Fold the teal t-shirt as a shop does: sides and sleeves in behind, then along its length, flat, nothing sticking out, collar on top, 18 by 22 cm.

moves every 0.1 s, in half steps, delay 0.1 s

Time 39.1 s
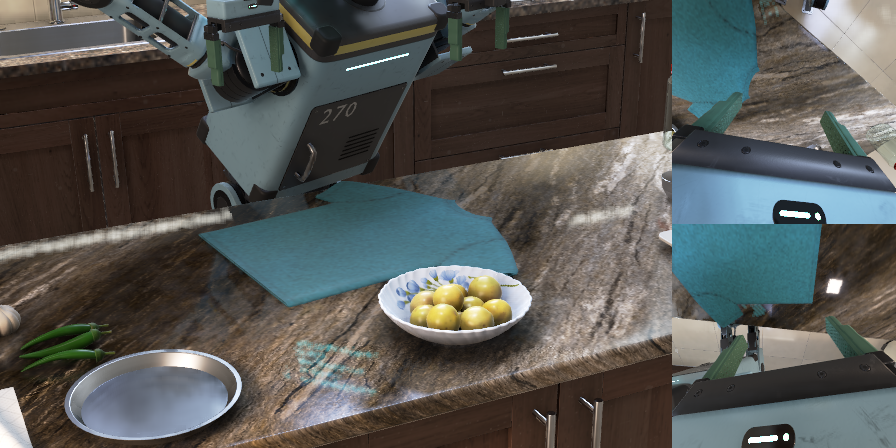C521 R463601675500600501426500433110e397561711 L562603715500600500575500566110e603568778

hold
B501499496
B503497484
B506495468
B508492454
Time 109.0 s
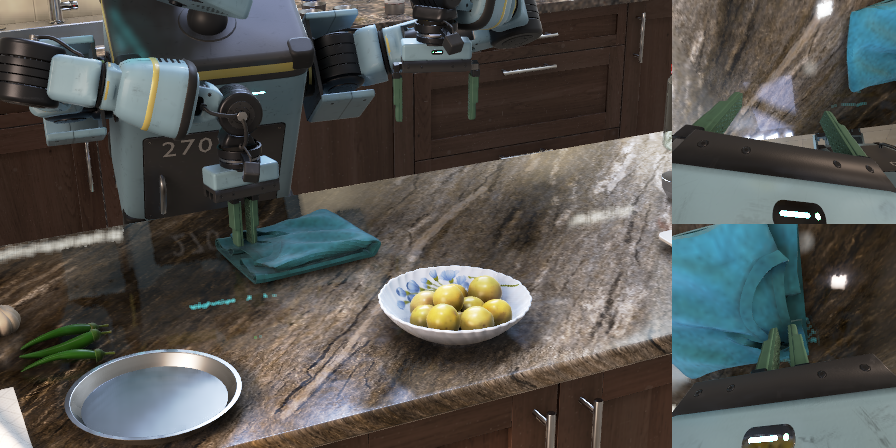C521 R460661648500600499413499451013e386586636 L539622680500600500400500501109e580593740

hold
R500500500
R502498498
R504496491
R506494487e505492503
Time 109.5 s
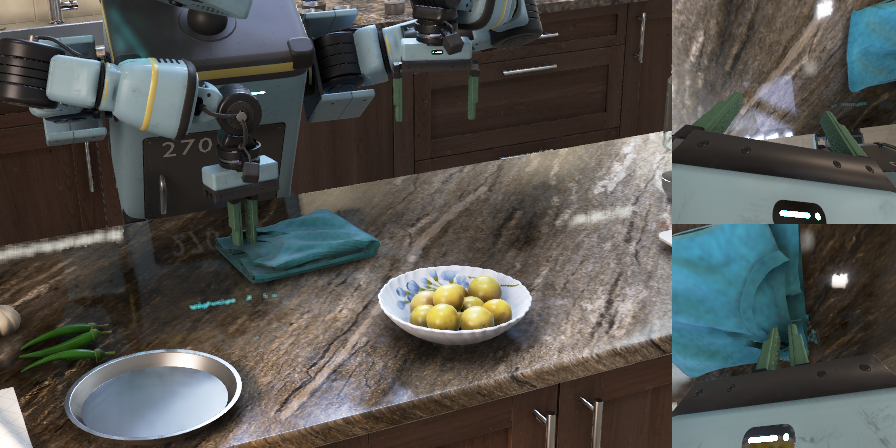C521 R460661648500600500413500451013e386587635 L539622680500600500400500501109e580593740

R504490489
R503482491
R501476492
R497474492
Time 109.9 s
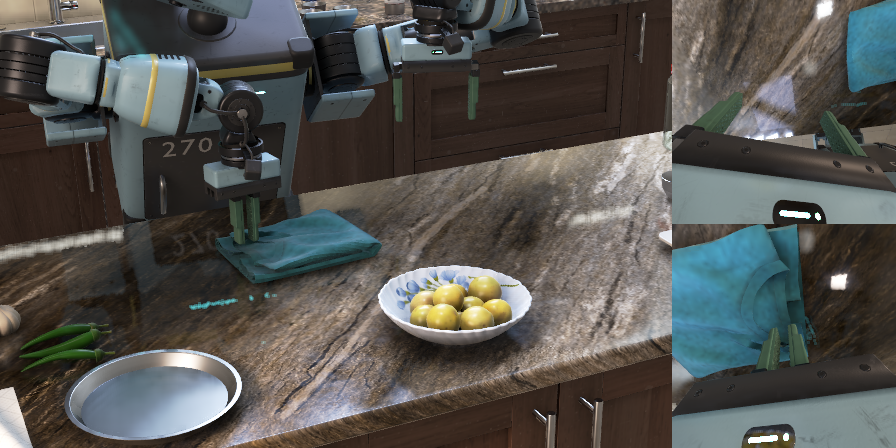C521 R461658645500600500413500451013e386585636 L539622680500600500400500501109e580593740

R493474493
R491474496
R489476496
R489478494
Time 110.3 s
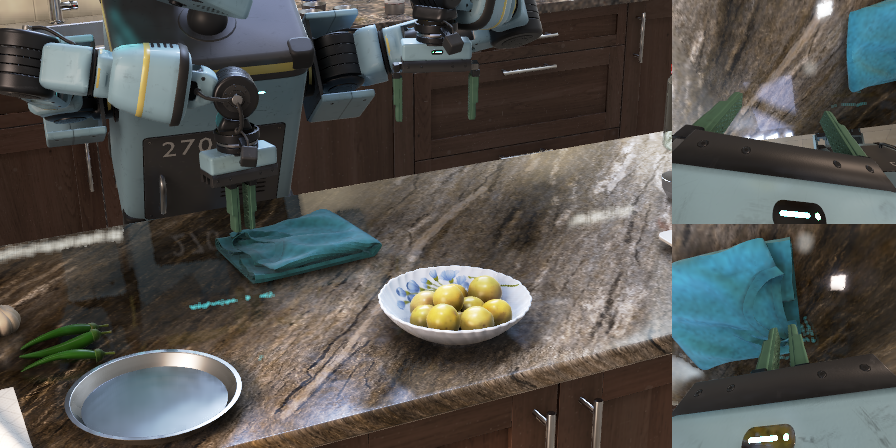C521 R460653644500600500413500451013e384583637 L539622680500600500400500501109e580593740

R489480494
R489482496
R489486496
R491490497
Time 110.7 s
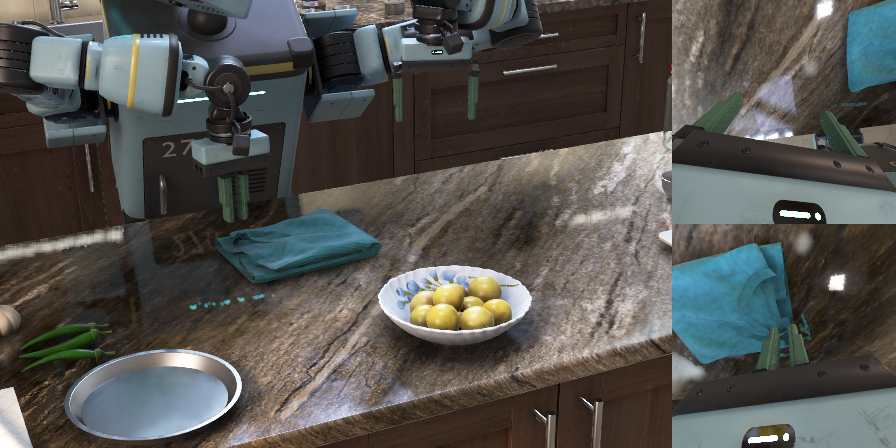C521 R457648643500600500413500451013e381581637 L539622680500600500400500501109e580593740

R496496499
hold
hold
R492488499500500500513
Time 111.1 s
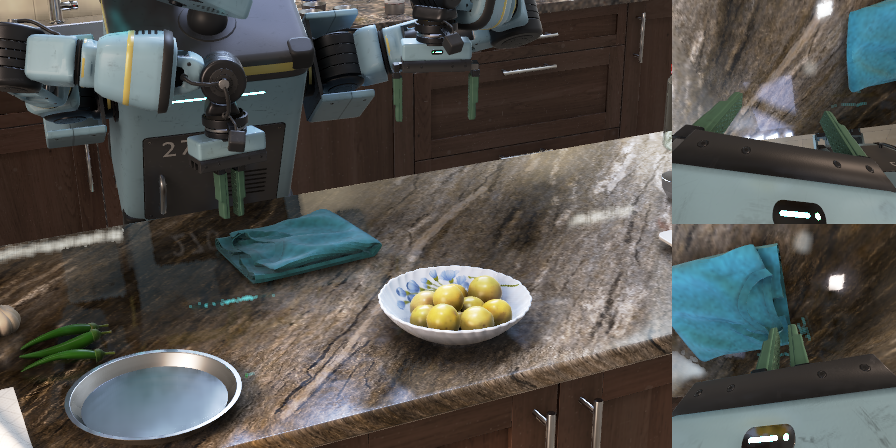C521 R456647642500600500413500451013e380581637 L539622680500600500400500501109e580593740

R484474499500500500531
R478466500e477478510
R474462501500500500528
R469460499
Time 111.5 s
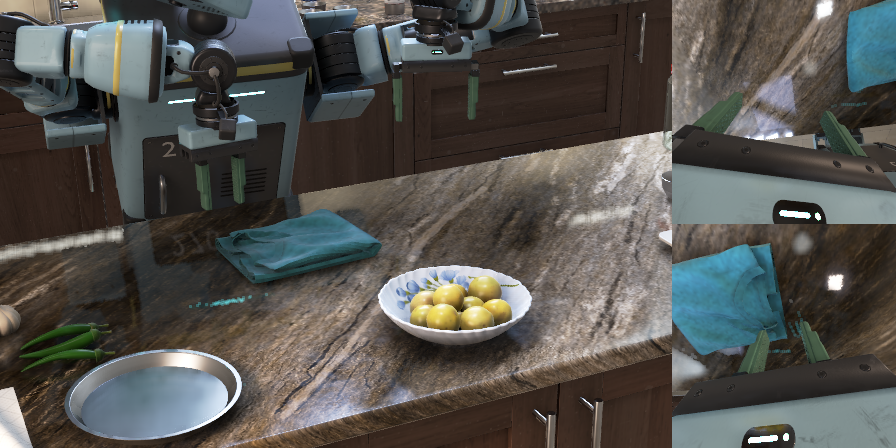C521 R452641642500600500413500451051e376578638 L539621680500600500400500501109e580593740

R464462500500500500519
R460464501
R456466502500500502514
R452468505e454508504
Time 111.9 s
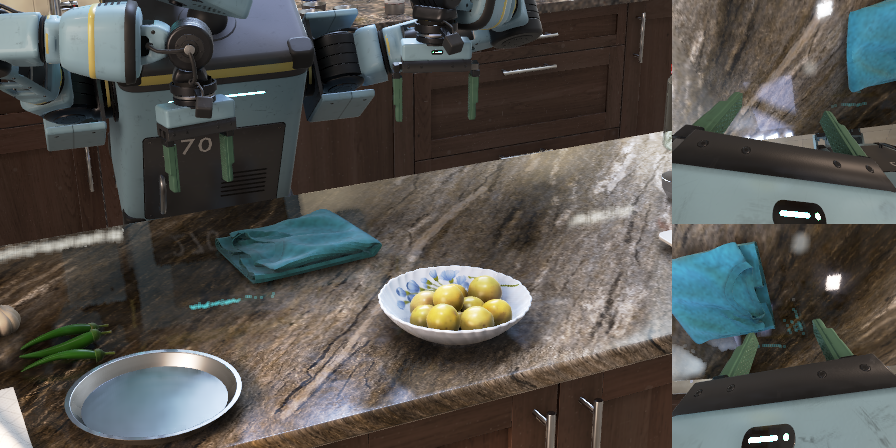C521 R444633642500600500413500451084e368575641 L539622680500600500400500501109e580593740

R452470503500500500510e454516502
R450474503e451508509
R448476505502500500506e452500515
R450480507
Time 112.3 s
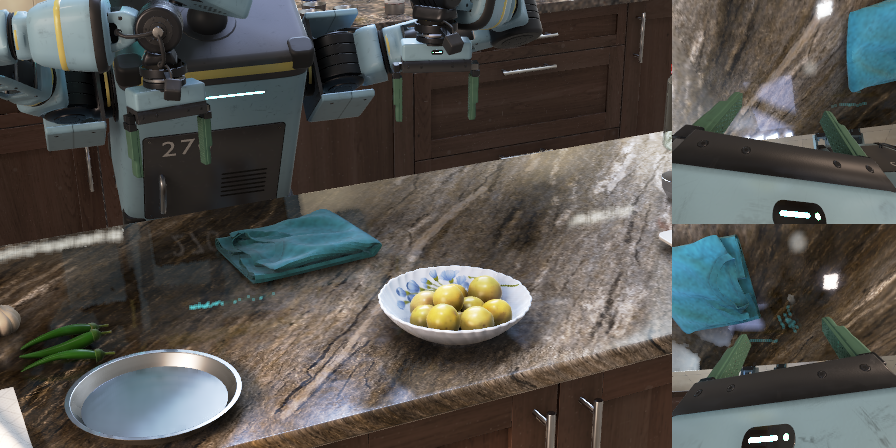C521 R433627643500600499413500450106e357577642 L539622680500600500400500501109e580593740

R454484506500500502504
R460490505
R466492504
R480494502
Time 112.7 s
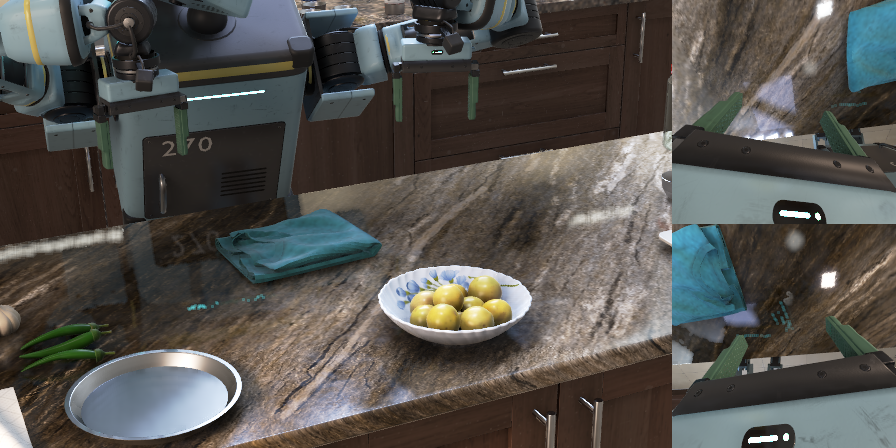C521 R423624644500600500413500450110e348577645 L539622680500600500400500501109e580593740

R494498501
hold
hold
hold
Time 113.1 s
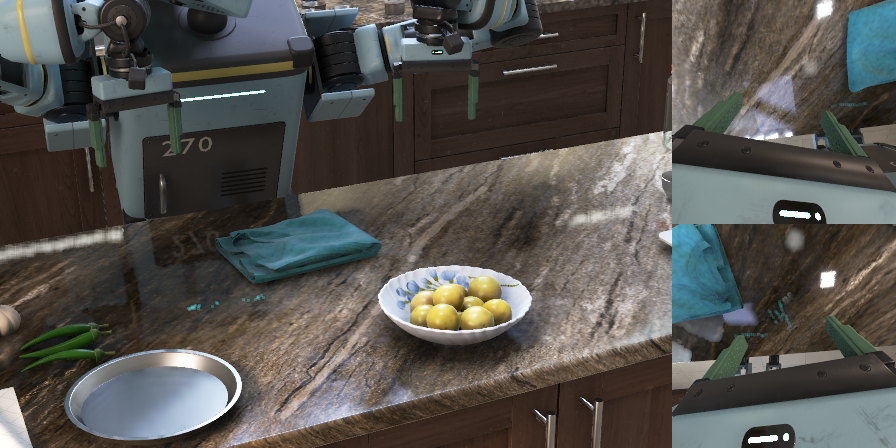C521 R422623644500600500413500450110e345578646 L539622680500600500400500501109e580593740

hold
hold
hold
hold
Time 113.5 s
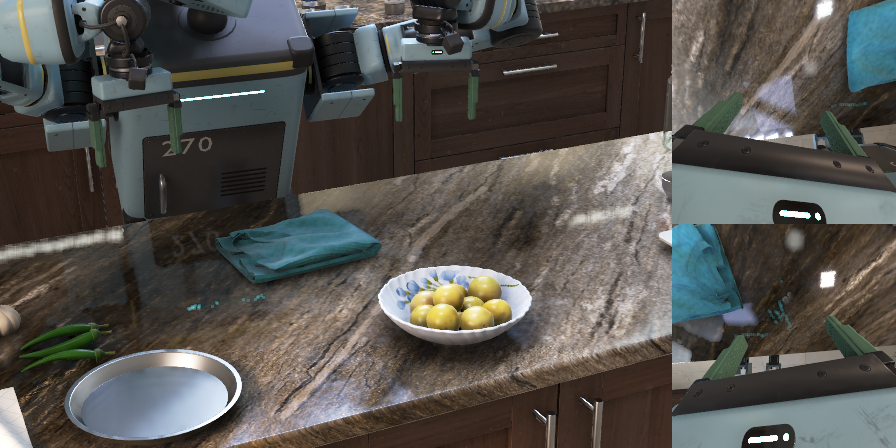C521 R422623644500600500413500451110e346578646 L539622680500600500400500501109e580593740

hold
hold
hold
hold
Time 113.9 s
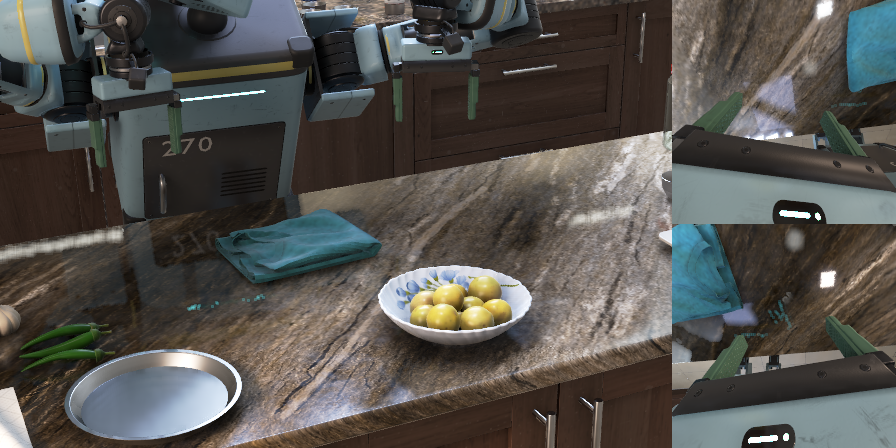C521 R422623644500600500413500451110e346578646 L539622680500600500400500501109e580593740

done
